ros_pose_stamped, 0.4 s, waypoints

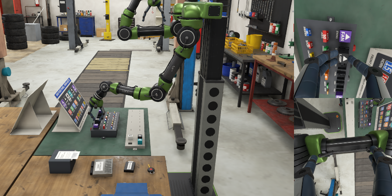R 257 -223 1500, 0 0 -100, 100 0 0, 126, tips 0 -75 146, 12 74 147, -12 74 147. L 635 69 878, 0 0 -100, 100 0 0, 22, tips 0 20 145, 12 -20 146, -12 -20 147. Base. Camera 358 1816 1647, -3 -94 -33, -100 2 2
right_pose: {position: {x: 0.2574, y: -0.2232, z: 1.5003}, orientation: {x: -0.707, y: -0.707, z: 0.001, w: 0.001}}
right_gripper: {position: 0.1261}
right_thumb: {thumb_x: 0.0000, thumb_y: -0.0748, thumb_z: 0.1456}
right_index: {index_x: 0.0115, index_y: 0.0736, index_z: 0.1467}
right_middle: {middle_x: -0.0115, middle_y: 0.0736, middle_z: 0.1467}
left_pose: {position: {x: 0.6349, y: 0.0686, z: 0.8782}, orientation: {x: 0.708, y: 0.706, z: -0.001, w: 0.001}}
left_gripper: {position: 0.0224}
left_thumb: {thumb_x: 0.0000, thumb_y: 0.0197, thumb_z: 0.1447}
left_index: {index_x: 0.0115, index_y: -0.0199, index_z: 0.1464}
left_middle: {middle_x: -0.0115, middle_y: -0.0198, middle_z: 0.1466}
base: {forward: 0.0000, left: 0.0000, turn_left: 0.000}

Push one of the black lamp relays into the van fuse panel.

right_pose: {position: {x: 0.2575, y: -0.2231, z: 1.5003}, orientation: {x: -0.707, y: -0.707, z: 0.001, w: 0.001}}
left_pose: {position: {x: 0.6357, y: 0.0682, z: 0.8737}, orientation: {x: 0.711, y: 0.703, z: 0.002, w: 0.004}}
left_gripper: {position: 0.0077}
left_thumb: {thumb_x: 0.0000, thumb_y: 0.0043, thumb_z: 0.1394}
left_index: {index_x: 0.0115, index_y: -0.0067, index_z: 0.1424}
left_middle: {middle_x: -0.0115, middle_y: -0.0051, middle_z: 0.1417}
base: {forward: 0.0002, left: -0.0001, turn_left: 0.000}
